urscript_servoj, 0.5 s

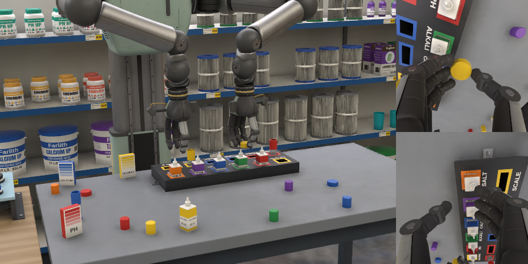R joints 89 9 -113 104 -67 -5 4, 397 4 137, 0 1 -100, -100 -1 0, 35, tips 0 -25 144, 23 28 146, 0 27 146, -23 27 146. L joints 85 44 -108 113 -72 -12 -7, 425 207 134, 1 0 -100, 97 25 1, 29, tips 0 23 145, 23 -20 146, 0 -24 147, -23 -17 146. Torso joints 911. Base. Camera 1972 -482 608, -91 32 -25, 33 94 -3
servoj([1.5582, 0.1568, -1.9680, 1.8184, -1.1744, -0.0932, 0.0628]) # right
rq_move(184) # right
set_thumb([0.000, -0.025, 0.144]) # right
set_index([0.023, 0.028, 0.146]) # right
set_middle([0.000, 0.027, 0.146]) # right
set_ring([-0.023, 0.027, 0.146]) # right
servoj([1.4784, 0.7607, -1.8840, 1.9767, -1.2480, -0.2090, -0.1258]) # left
rq_move(196) # left
set_thumb([0.000, 0.023, 0.145]) # left
set_index([0.023, -0.020, 0.146]) # left
set_middle([0.000, -0.024, 0.147]) # left
set_ring([-0.023, -0.017, 0.146]) # left
set_torso([0.911])
set_base([0.000, 0.000, 0.0000])

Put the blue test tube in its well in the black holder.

servoj([1.6216, 0.4995, -2.0584, 1.8672, -1.1105, -0.0745, -0.2432]) # right
rq_move(179) # right
set_thumb([0.000, -0.029, 0.145]) # right
set_index([0.023, 0.027, 0.147]) # right
set_middle([0.000, 0.027, 0.147]) # right
set_ring([-0.023, 0.027, 0.147]) # right
servoj([1.5063, 0.4603, -1.9900, 2.1992, -1.2301, -0.3004, 0.3794]) # left
rq_move(227) # left
set_thumb([0.000, 0.020, 0.144]) # left
set_index([0.023, -0.021, 0.147]) # left
set_middle([0.000, -0.019, 0.146]) # left
set_ring([-0.023, -0.018, 0.146]) # left
set_base([0.000, 0.000, 0.0002])
